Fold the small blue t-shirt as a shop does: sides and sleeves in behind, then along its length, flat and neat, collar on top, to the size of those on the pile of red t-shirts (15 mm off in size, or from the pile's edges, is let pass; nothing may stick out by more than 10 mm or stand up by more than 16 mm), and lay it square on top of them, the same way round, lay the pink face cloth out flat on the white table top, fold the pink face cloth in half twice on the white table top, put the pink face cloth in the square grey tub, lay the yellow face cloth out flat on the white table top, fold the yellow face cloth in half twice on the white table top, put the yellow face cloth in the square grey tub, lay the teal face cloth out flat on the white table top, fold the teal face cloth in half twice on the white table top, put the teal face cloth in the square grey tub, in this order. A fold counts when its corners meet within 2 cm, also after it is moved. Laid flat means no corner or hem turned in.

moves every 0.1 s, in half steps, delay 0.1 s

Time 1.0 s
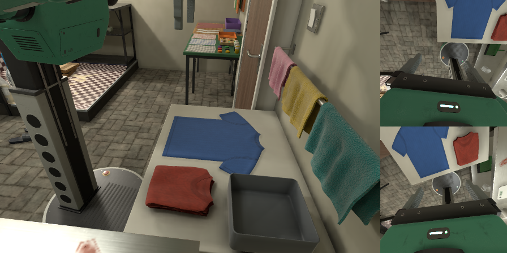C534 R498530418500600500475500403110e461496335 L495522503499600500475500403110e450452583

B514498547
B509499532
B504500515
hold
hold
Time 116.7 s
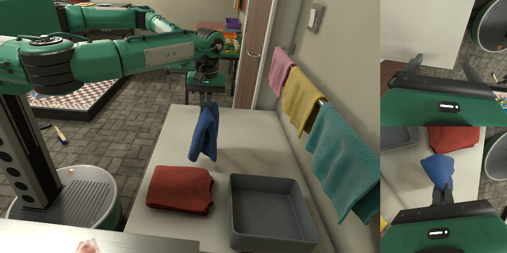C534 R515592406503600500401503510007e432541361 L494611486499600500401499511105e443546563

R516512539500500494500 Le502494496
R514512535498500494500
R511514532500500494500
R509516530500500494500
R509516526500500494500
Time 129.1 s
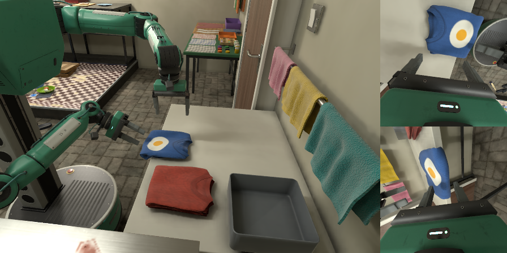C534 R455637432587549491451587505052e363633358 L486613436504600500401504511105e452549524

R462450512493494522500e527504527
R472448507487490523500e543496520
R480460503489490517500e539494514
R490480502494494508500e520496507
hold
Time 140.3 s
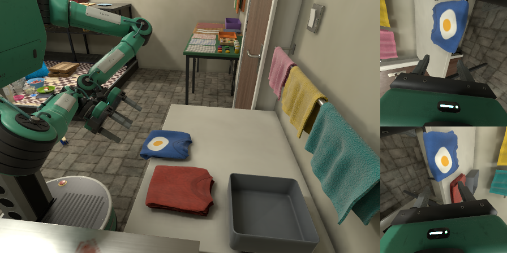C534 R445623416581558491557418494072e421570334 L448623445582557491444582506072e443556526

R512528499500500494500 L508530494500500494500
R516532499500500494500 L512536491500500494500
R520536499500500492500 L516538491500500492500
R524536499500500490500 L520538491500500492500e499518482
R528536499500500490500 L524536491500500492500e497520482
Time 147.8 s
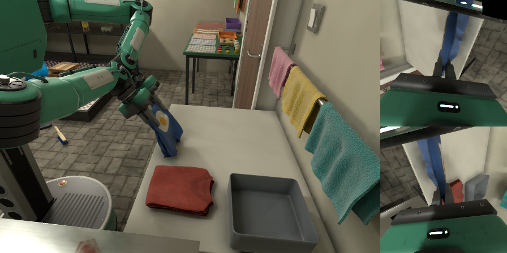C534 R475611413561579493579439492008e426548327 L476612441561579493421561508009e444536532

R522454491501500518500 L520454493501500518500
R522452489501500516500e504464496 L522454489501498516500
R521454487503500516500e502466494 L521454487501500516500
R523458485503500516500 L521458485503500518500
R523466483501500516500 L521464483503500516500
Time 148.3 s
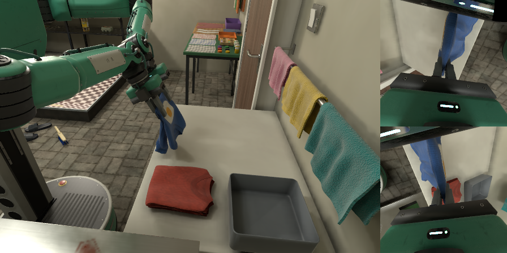C534 R481598411546589496588454491008e426539326 L482600438546589495412546509009e445528530

R521474479501500512500 L519472481501500512500e509484472
R519480477500502508500 L519480479500500508500e509488472
R517482471500502504500 L517482473e509490470
R514484465500500502500 L515484467500500502500
R514486457 L514484459
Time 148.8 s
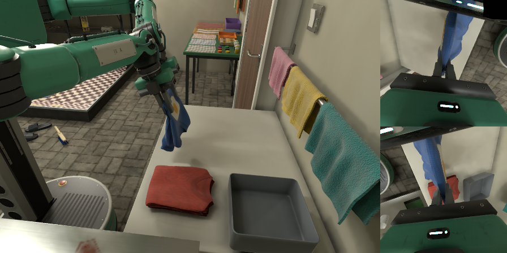C534 R487592405537593496592463490008e426535324 L488593433537593496408537510009e447523524

R514486453500500502500 L514484453500500502500
R514488451 L512488451
R514488449500500502500 L512490451
R512490449e485492477 L512490451500500502500
R512492451500500502500 L512492451
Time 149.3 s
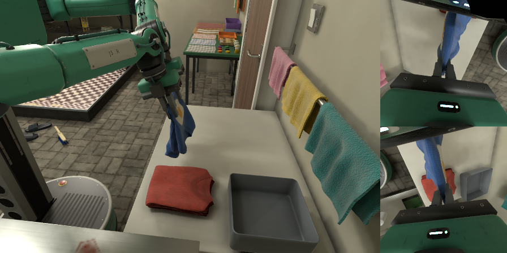C534 R491589393535593496593465490008e422534317 L492590421536593496407536510009e450523512

R512494453 L512494453
R512496455 L512496457
R512496457 L514496461
R512498461498500498500 L512496463500500498500
R512498463 L512498463
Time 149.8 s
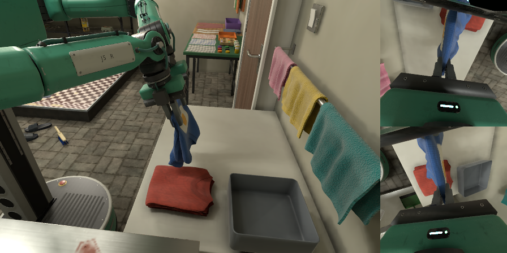C534 R495588381534594497593465490008e417533310 L496589408535594496407535510009e451524499

R512498463500500496500 L512498465500500496500
R512498465 L512498465e498500456
R510498465 L510496465500500496500
R511498467498500498500 L511496467
R511498467498500496500 L511498471498500498500
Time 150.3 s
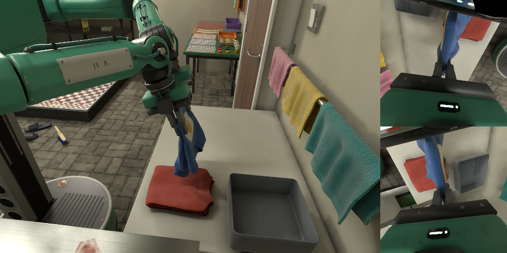C534 R499588372536593497593463490008e413534306 L500589399537593497408537510009e451524488

R511500469e492496490 L511500471498500498500
R509500472500500498500 L509500474500500496500
R509498474500500498500 L507498476
R507496474 L507498476
R507498476500502498500 L507498478500500498500
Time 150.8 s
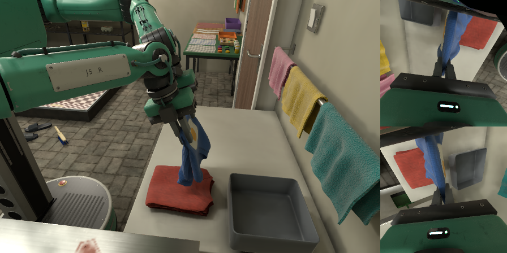C534 R502588362539592496592461491008e411533303 L503589390539592496408539510009e450526479

R507500478500502496500 L507500478
R507500480 L507500482500500498500
R505498482 L505500484498500498500
R502498490 L502496492
hold
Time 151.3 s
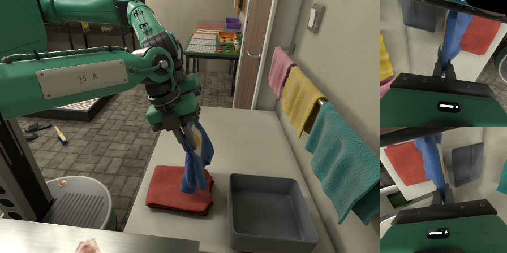C534 R504589356540591496591459490008e409534301 L505590384540591496409540510009e448527472

hold
hold
L498498502
hold
hold
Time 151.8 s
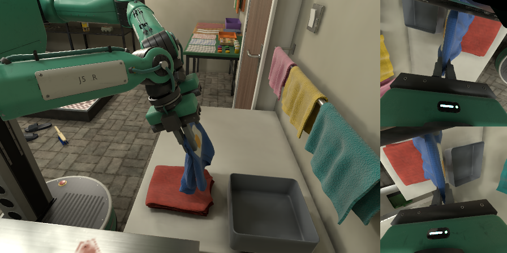C534 R505589356540591496591459490008e408534301 L505590383540591496409541509009e448527472

hold
hold
hold
hold
hold
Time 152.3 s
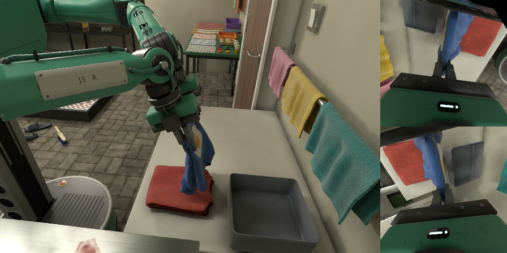C534 R505589355540591496591459490008e408534301 L505590383540591496409541509009e448527472

hold
hold
hold
hold
hold
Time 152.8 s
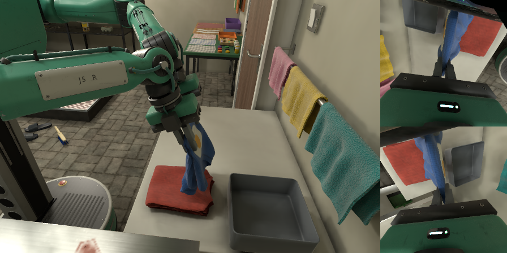C534 R505589355540591496591459490008e408534301 L505590383540591496409541509009e448527472

hold
R498498500498500496500 L498498502500500496500
R498500500498500490500 L498500502500500490500
R498502500499500488500 L496502500499500486500
R498502500499500486500 L496502500499500486500e500496498
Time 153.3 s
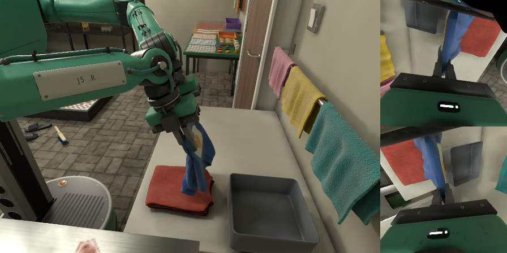C534 R505589355543590495589456490008e408534300 L506590383543590495411544509009e448527472

R498502498497500484500 L498504500499500484500
R496504498497500482500 L498504500497500482500
R496506500497500480500 L496506500497500482500
R498504500497500480500 L498504500497500480500
R498504498497500480500 L498504500499500480500
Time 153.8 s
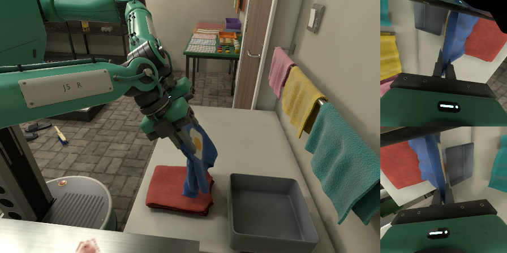C534 R504590355555584494583445491008e404536297 L505591382555583494417555509009e448526473

R498504498499500480500 L498504500499500480500
R498506498499500480500 L498504498497500480500
R498504498497500480500 L498504498497500480500
R496504498497500480500 L498504500499500480500e497502488
R498504500497500482500 L498504500499500482500
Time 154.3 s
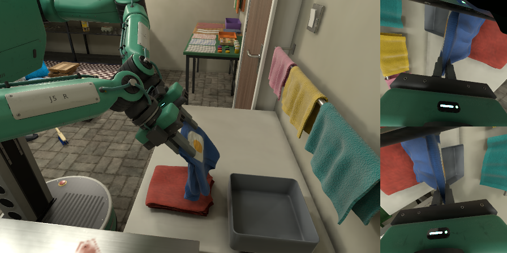C534 R504593354570571492571430492008e399540294 L505593381570571493430571507009e448527473

R498504498497500482500 L498502500497500482500
R498502498497500484500 L498504500497500484500
R498502500499500486500 L496502500499500486500
R498500500499500488500 L496500500500500490500
L498498502500500494500
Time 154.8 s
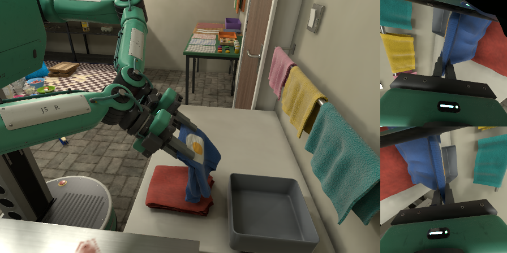C534 R504594353580560491559420493008e396545292 L505595380580560492441580506009e448528471

hold
L498498504
hold
hold
hold
L498496504
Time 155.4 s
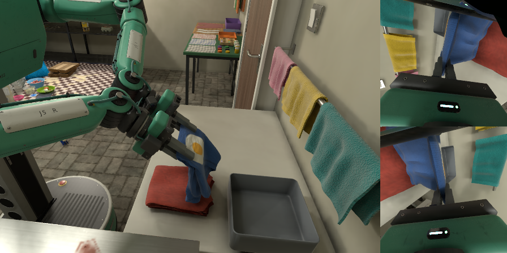C534 R504594353581558491557418494008e396546292 L505595380581558491443582506008e448528471

L498496506
hold
hold
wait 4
R506498500 L506498502
R516498499 L516498501
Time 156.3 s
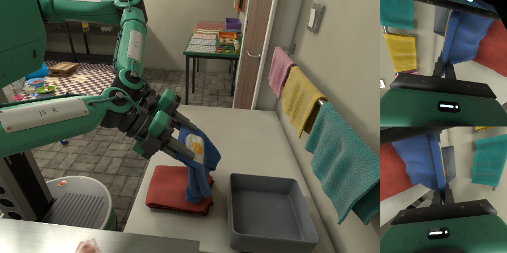C534 R504594353581558491557418494008e396546292 L505595381581558491443582506008e448528471

R520498499500500502500 L522498501
R520498499e517494511 L520498501500500502500
R520498499500500502500e517492511 L520498501
R520500499 L520498501500500502500
R520500499498500502500 L520500501500500502500
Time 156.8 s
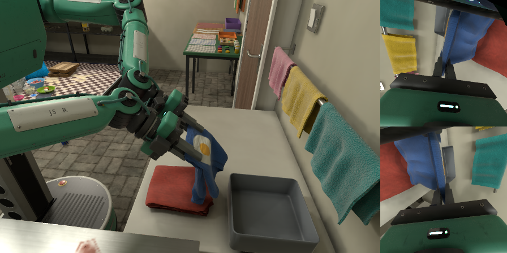C534 R510594352580559492558419493008e399545294 L511595380581559492442581507008e448529470

R520500499 L520502501
R520500499500500502500 L518502501500500502500
R518502499 L516502501
R516502499500500502500 L516502501500500502500
R514504499500500502500 L514504501500500502500
